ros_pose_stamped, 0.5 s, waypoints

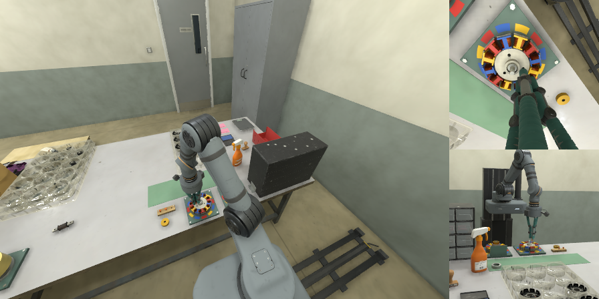R 489 119 88, 0 0 -100, -100 -1 0, 11. Base. Camera 19 138 821, 71 -28 -64, -37 -93 0
pose: {position: {x: 0.4891, y: 0.1187, z: 0.0878}, orientation: {x: 0.709, y: -0.705, z: 0.000, w: 0.001}}
gripper: {position: 0.0106}
base: {forward: 0.0000, left: 0.0000, turn_left: 0.000}

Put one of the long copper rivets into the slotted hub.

pose: {position: {x: 0.4887, y: 0.1175, z: 0.0731}, orientation: {x: 0.709, y: -0.705, z: 0.000, w: 0.001}}
gripper: {position: 0.0000}
base: {forward: 0.0000, left: -0.0001, turn_left: 0.000}
